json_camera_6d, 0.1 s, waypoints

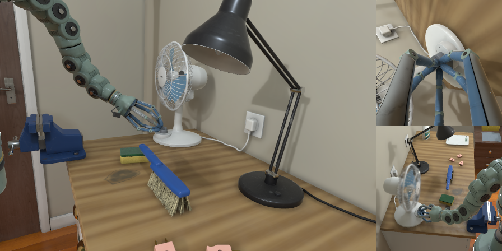R -120 5 962, 82 55 15, -18 0 98, 6, tips 0 -5 189, 10 -3 190, 5 7 188, -8 11 191, -10 -3 190. Camera 320, 6 -96 -26
{"arm": {"position": [-0.120, 0.005, 0.962], "rotation": [-0.538, 0.837, -0.102, -0.185, 0.002, 0.983], "gripper": 0.006, "thumb": [0.000, -0.005, 0.189], "index": [0.010, -0.003, 0.190], "middle": [0.005, 0.007, 0.188], "ring": [-0.008, 0.011, 0.191], "little": [-0.010, -0.003, 0.190]}}

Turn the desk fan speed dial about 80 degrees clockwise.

{"arm": {"position": [-0.118, 0.004, 0.962], "rotation": [-0.529, 0.843, -0.101, -0.188, -0.001, 0.982], "gripper": 0.031, "thumb": [0.000, -0.023, 0.192], "index": [0.021, -0.007, 0.191], "middle": [0.014, 0.018, 0.191], "ring": [-0.013, 0.019, 0.192], "little": [-0.022, -0.007, 0.191]}}
